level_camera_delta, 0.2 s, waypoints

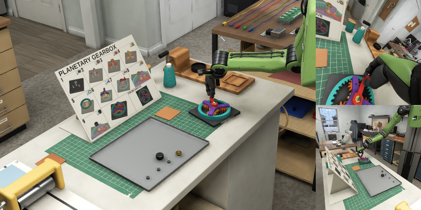R 163 993 1715, 1 100 0, -13 0 99, 5, tips 15 37 125, 24 58 126, 6 56 125, -10 42 58. Base. Camera 1060, -3 52 86, 100 6 0

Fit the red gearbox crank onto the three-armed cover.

R520500498500510500495t499505499i499496499m500499500r500500500 B500500500
